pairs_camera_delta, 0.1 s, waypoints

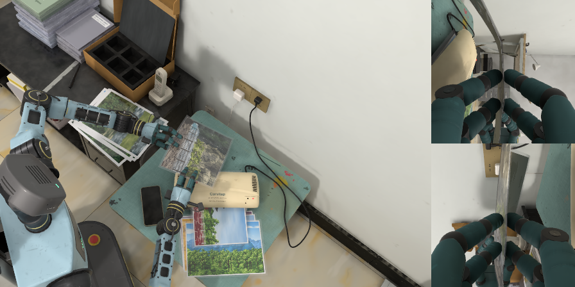R -92 109 1585, 30 -78 54, -9 55 83, 0, tips 18 -7 132, 19 9 133, -19 6 133, -19 -9 132. L -144 -8 1630, 94 33 -4, 13 -48 -87, 0, tips 19 7 132, 19 -9 132, -19 -10 133, -19 6 132. Base. Camera 1605, 8 -50 -86

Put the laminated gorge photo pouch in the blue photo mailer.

R: position x=+0 y=+0 z=+0 rotation rx=-0.2 ry=+0.0 rz=+0.4 thumb thumb_x=+0 thumb_y=+28 thumb_z=-17 index index_x=+0 index_y=-40 index_z=-30 middle middle_x=+0 middle_y=-41 middle_z=-31 ring ring_x=+0 ring_y=+40 ring_z=-29 | L: position x=+0 y=+1 z=-1 rotation rx=+0.2 ry=-0.2 rz=-0.2 thumb thumb_x=+0 thumb_y=-12 thumb_z=-8 index index_x=+0 index_y=+20 index_z=-12 middle middle_x=+0 middle_y=+22 middle_z=-13 ring ring_x=+0 ring_y=-18 ring_z=-12
